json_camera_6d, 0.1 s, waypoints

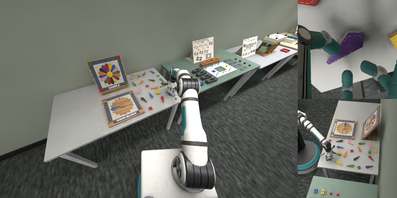R 228 -76 1068, 0 65 76, 79 -47 40, 40, tips 0 -28 133, 113 -37 129, 17 23 133, -16 22 132, -113 -37 129. Base. Camera 797, 0 -66 -75
{"arm": {"position": [0.228, -0.076, 1.068], "rotation": [-0.616, -0.598, 0.513, 0.788, -0.465, 0.403], "gripper": 0.040, "thumb": [0.000, -0.028, 0.133], "index": [0.113, -0.037, 0.129], "middle": [0.017, 0.023, 0.133], "ring": [-0.016, 0.022, 0.132], "little": [-0.113, -0.037, 0.129]}, "base": [0.000, 0.000, 0.000]}

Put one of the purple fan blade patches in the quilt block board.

{"arm": {"position": [0.228, -0.059, 1.087], "rotation": [-0.616, -0.599, 0.513, 0.788, -0.465, 0.403], "gripper": 0.041, "thumb": [0.000, -0.029, 0.132], "index": [0.112, -0.036, 0.130], "middle": [0.017, 0.023, 0.133], "ring": [-0.016, 0.022, 0.132], "little": [-0.113, -0.037, 0.129]}, "base": [0.000, 0.000, 0.000]}
